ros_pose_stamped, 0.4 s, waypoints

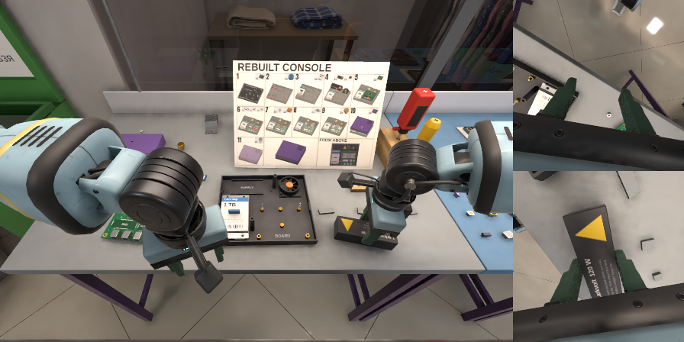R 423 -254 39, 0 0 -100, 98 -22 0, 46. L 321 101 111, 0 0 -100, -35 94 0, 60. Base. Head 0 47. Camera 162 0 523, 68 0 -74, 0 -100 0
right_pose: {position: {x: 0.4229, y: -0.2541, z: 0.0393}, orientation: {x: 0.780, y: 0.625, z: -0.001, w: 0.000}}
right_gripper: {position: 0.0456}
left_pose: {position: {x: 0.3208, y: 0.1014, z: 0.1112}, orientation: {x: 0.180, y: -0.984, z: 0.001, w: 0.000}}
left_gripper: {position: 0.0598}
base: {forward: 0.0000, left: 0.0000, turn_left: 0.000}
head: {pan: 0.001, tilt: 0.829}

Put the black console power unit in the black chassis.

right_pose: {position: {x: 0.4386, y: -0.2260, z: 0.1013}, orientation: {x: 0.864, y: 0.504, z: -0.001, w: -0.001}}
right_gripper: {position: 0.0340}
left_pose: {position: {x: 0.3206, y: 0.1015, z: 0.1115}, orientation: {x: 0.179, y: -0.984, z: 0.001, w: 0.000}}
base: {forward: 0.0002, left: 0.0000, turn_left: 0.000}
